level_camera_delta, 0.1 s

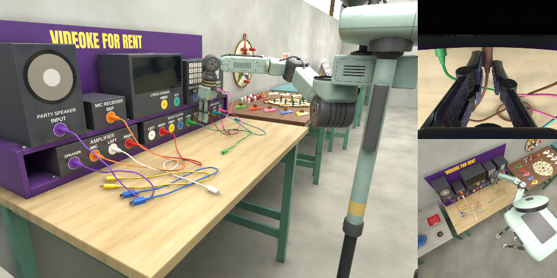R -19 301 1260, -12 99 7, 52 0 85, 13. Base. Camera 369, 0 31 95, 100 -1 0

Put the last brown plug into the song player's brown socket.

R495499503500500500487 B500500500
